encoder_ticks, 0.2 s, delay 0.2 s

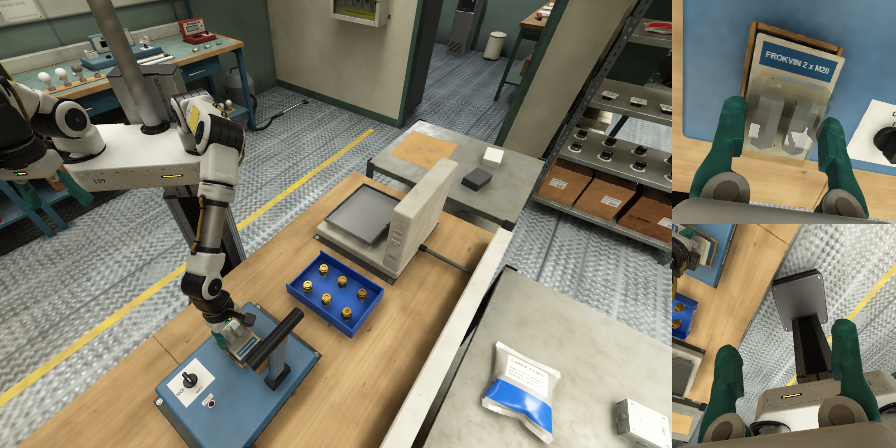R joints 18 41 73 76 141 -90 -129, 465 26 1359, 0 0 -100, 0 -100 0, 72. L joints 29 74 34 74 119 -43 74, 569 256 985, 12 12 -99, 71 -70 0, 57. Torso joints 877. Camera 938 459 1727, -69 10 -72, 13 99 1
2249,2512,2882,2910,3655,1021,575,72,2374,2889,2440,2889,3398,1556,2891,57,877

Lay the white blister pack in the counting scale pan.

2249,2512,2882,2910,3655,1021,575,72,2379,2874,2447,2898,3404,1546,2888,51,877
